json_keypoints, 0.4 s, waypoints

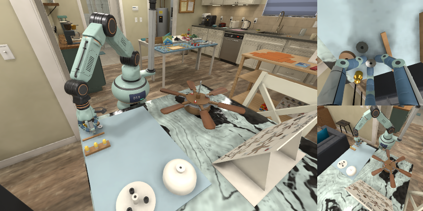R 356 -398 23, 1 -1 -100, 60 -80 1, 23, tips 0 -18 146, 19 11 147, -16 10 147. Base. Camera 1032 -368 574, -71 42 -57, 51 86 0
{"arm": {"points": [354.6, -397.6, 143.1, 342.6, -381.1, 22.9, 368.7, -415.4, 23.3], "thumb": [0.0, -17.9, 146.4], "index": [18.5, 11.2, 146.6], "middle": [-16.4, 10.0, 146.8]}, "base": [0.0, 0.0, 0.000]}

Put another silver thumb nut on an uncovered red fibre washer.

{"arm": {"points": [354.6, -397.6, 142.9, 347.8, -387.8, 22.8, 363.6, -408.6, 23.0], "thumb": [0.0, -12.0, 143.5], "index": [10.4, 6.2, 142.8], "middle": [-8.3, 4.9, 142.6]}}
